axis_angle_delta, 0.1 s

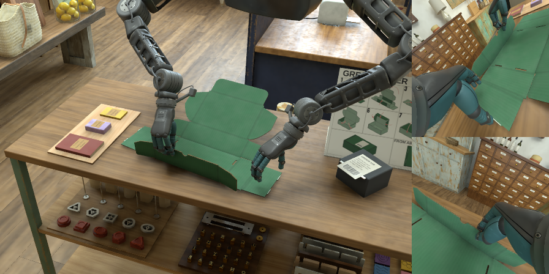R 546 -52 910, -5 19 -98, 98 18 -2, 0, tips 15 41 124, 21 54 126, 4 53 125, -12 50 120. L 448 246 894, 2 -2 -100, -87 50 -3, 83, tips 15 2 125, 21 -96 125, 4 -96 125, -12 -96 122. Base. Camera 1488 665 1776, -70 -44 -57, -53 85 1

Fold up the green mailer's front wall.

right position: 0.0 0.0 -0.1; rotation: 0.50 -0.83 -0.24 0.1; thumb: 0.3 3.2 -1.7; index: -0.2 -2.4 -1.1; middle: 0.0 -0.4 -0.2; ring: 0.1 -0.4 -0.2
left position: 1.7 -0.6 -0.9; rotation: -0.20 0.20 0.96 8.9; gripper: 8.3; thumb: 0.0 0.0 0.0; index: 0.0 0.0 0.0; middle: 0.0 0.0 0.0; ring: 0.0 0.0 0.0
base: 0.0 0.0 0.0
